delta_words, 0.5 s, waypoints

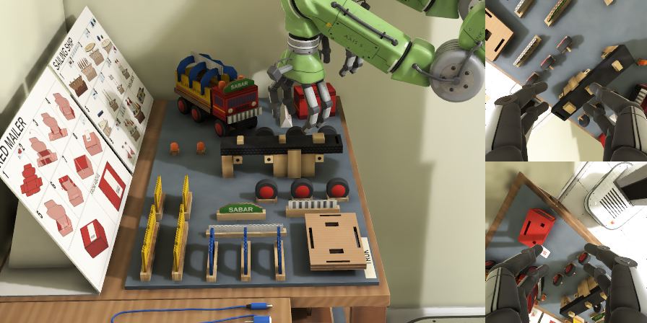R 199 666 1783, -9 100 -2, 69 5 -73, 64, tips 18 -43 147, 18 36 147, -18 36 147, -18 -36 147. L 94 666 1486, -4 100 8, -68 -9 73, 64, tips 18 43 147, 18 -37 147, -18 -37 147, -18 37 147. Base. Camera 833, -1 46 89, 100 3 0

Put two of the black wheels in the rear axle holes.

R left 19 down 1 near 61 ccw 34 tipleft 4 close 11t500510500i500498500m500498500r500502500 L right 58 down 1 near 59 tipaway 4 ccw 34 tipleft 1 close 10t500491500i500502500m500502500r500498500 B500500500
